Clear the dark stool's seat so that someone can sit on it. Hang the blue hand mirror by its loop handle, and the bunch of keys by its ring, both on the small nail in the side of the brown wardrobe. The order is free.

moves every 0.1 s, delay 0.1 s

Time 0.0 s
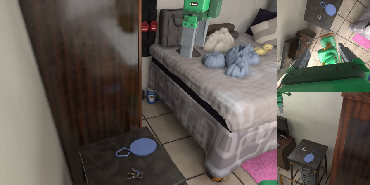C532 R539548372497600499552502586094e605490359

hold
R498504502501499502500
R495510505501499505500
R492519509502498508500
R489526513503497512496
R486532516503496515500
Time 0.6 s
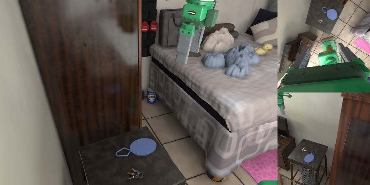C532 R536555375488599502549504587090e608492361

R484535518504495517500
R483536518504495518500e527528521
R483535517504495519496e527535527
R484536518504495519500e526545533
R484535517504495518500e524553535
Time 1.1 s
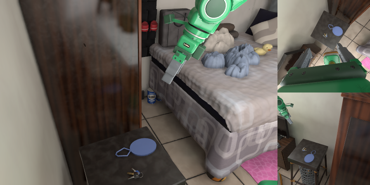C532 R525577386455589507538512592086e622511377

R485531514504496517500e520552530
R487525511503496514500e515541518
R489521512503497513500e512529510
R490522512503497512497e511528510
R490523513502497512500e509528511
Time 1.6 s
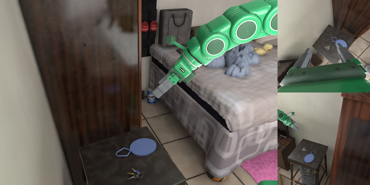C532 R518590392435576509529514595086e628528385

R490523513502497512500e506524511
R490525513503496513500e503521511
R488528514503495513500
R488530516503495513496
R489532515503494512500
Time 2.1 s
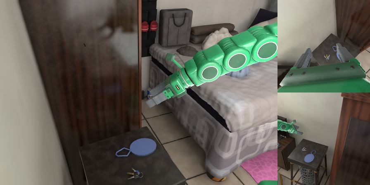C532 R511607400418557506517513598079e627541393

R489532515503493511500
R489529513503493509500
R493520509502495505500
R496514506501497502500e511543517
R496512505501498501500e505530511
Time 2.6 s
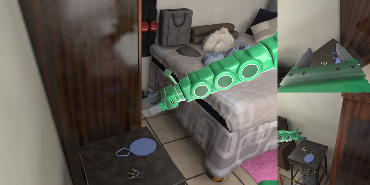C532 R506619405411547500505511599079e626557405

R496512506502499501500e496512508
R497510510503499501500e486489507
R497509506501496501500e478475505
R497510501500494500500e480483506
R497513501500494500500e487499509
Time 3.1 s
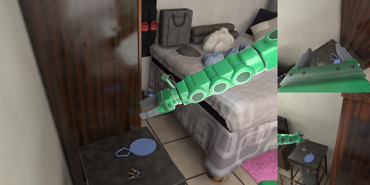C532 R504626409411545495499508600079e619557410

R493523507502492500500e478504516
R490537513504488497500e461503522
R488545514505485495500e449503523
R487547513505485493500e444507521
R486547511505488494500e449515518
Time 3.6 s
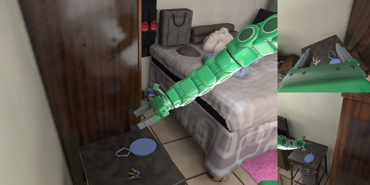C532 R499642414416550480479503598079e602558419

R485549507504490495500e456525517
R485547505503494497500e467532515
R485546500502497498500e476537512
R486543498e482538509
R487539497
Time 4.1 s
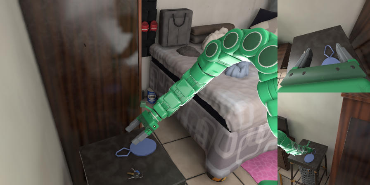C532 R490668416424557470464501593079e580572427

R491530497
R494520498
R496509499
R498503500
hold
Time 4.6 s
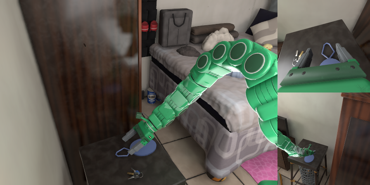C532 R486680415423557471465500594079e574585429

R500500500
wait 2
R500500500500500500495
R499501500
R498503501
R498504501
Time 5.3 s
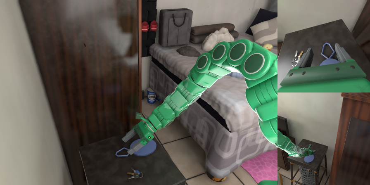C532 R486681415423558471465500594074e573586429

R498505501
R497505502
R497504502
R498504501
R498504501
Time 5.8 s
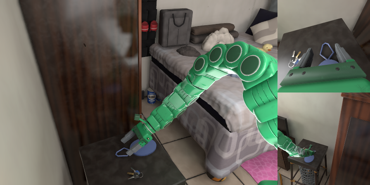C532 R484684415424558471465500594074e571588430

R497504502
R497504502
R498505501
R498505501501499501500
R498504501
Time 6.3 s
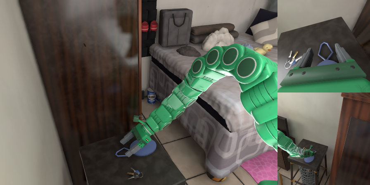C532 R483686416423557471465500594074e570590430

R499504500500500500500
R499504500
R499505500
R500505500
R501505500
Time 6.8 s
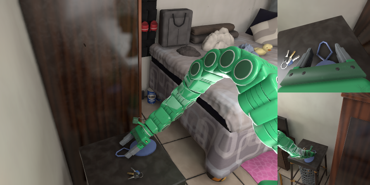C532 R483689416423557471464500593074e568593430

R500505500
R500505499
R500500500
hold
R500500499
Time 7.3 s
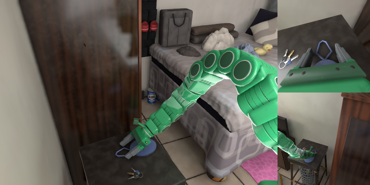C532 R483690417423557471464499593074e568594430

hold
hold
hold
R500500500500500500478
hold
R500500499
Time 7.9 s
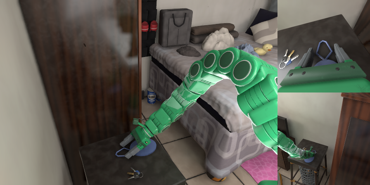C532 R483690416423557471464500593059e569594430

hold
hold
hold
R502491501500500500492
R504481502
R506471503
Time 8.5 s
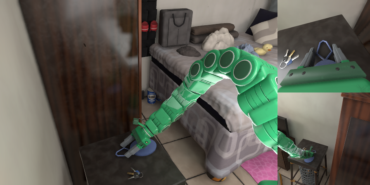C532 R483688416423557471464499593058e570590430

R508464503
R508462504
R508461504
R507459503
R507458503
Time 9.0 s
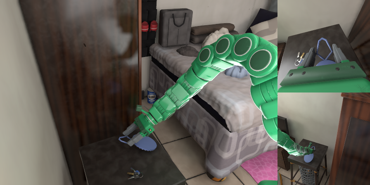C532 R488668418423557472465499594058e576571427

R505456503
R503455502
R498454502499502500500
R493452504500506501500e508466480
R487457508501512501500
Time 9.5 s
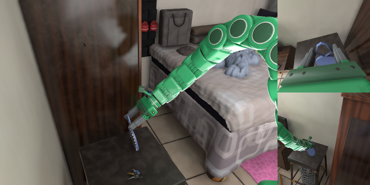C532 R489643419423558473467500594058e579550417

R482462510500516502500
R480468511501518502500
R481474512501519501500
R481475512501519501500
R481475512501519502500
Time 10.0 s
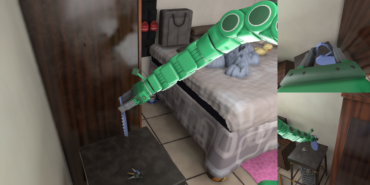C532 R480626424417556496494498600058e581543409

R483478511501518502500
R484480510501516501500
R485480510501516501500e503516496
R485480510501517501500e498516494
R484480510501518501500e488509489
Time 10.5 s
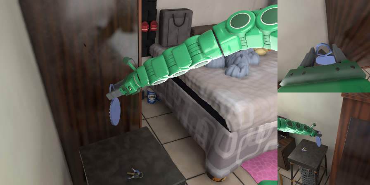C532 R471614430419553523525497597058e584545405

R484479511501519501500e478497484
R484476512501520502500e471486479
R483475512501520502500
R483475511501519501500
R483475511502519501500
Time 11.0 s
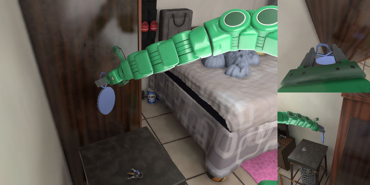C532 R461600436431551551559498581058e567540393

R484475511502519502500
R484475510502519502500
R484476511502520501500
R484477511502520501500
R484477512502518501500
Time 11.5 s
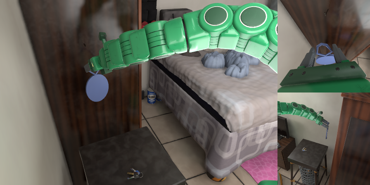C532 R453589442450550571581499558058e550536381

R485482516502514501500
R486485519503512501500
R487489524502509501500
R487493530502505501500
R488497529
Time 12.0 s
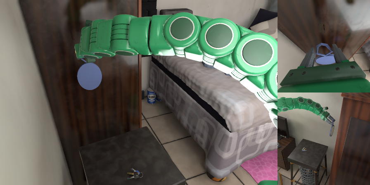C532 R445579452468549581593500537058e528539369

R492499522
R495501513
R497500506
hold
hold
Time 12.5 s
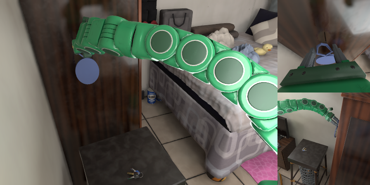C532 R441579461469547582593500536058e520545371

R501500501
R502499507
R502497514
R500498520
R497500524
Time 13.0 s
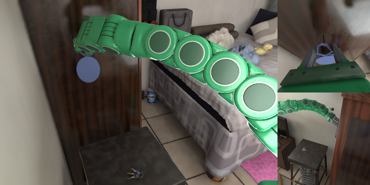C532 R442578467469548582594500535058e519546374

R494501524
R492503522
R494508516
R497512509
R498513505
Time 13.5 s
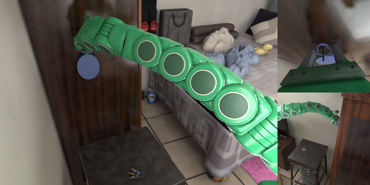C532 R438582477469547582593500536058e513552380

R499511502
R500507501
hold
hold
hold
R501500500500500500516
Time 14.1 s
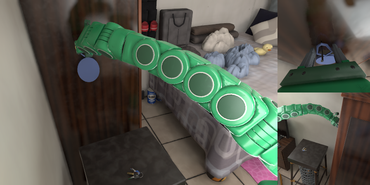C532 R438585477468547582593500536058e513554381

hold
hold
hold
hold
hold
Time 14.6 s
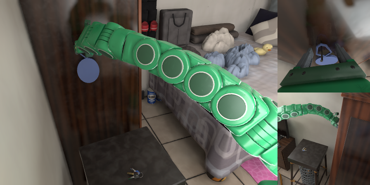C532 R438585477468547582593500536074e513554381

R503499491
R506499481
R509499472e515491480
R513499468e520490480
R513504467499499499500e524489485
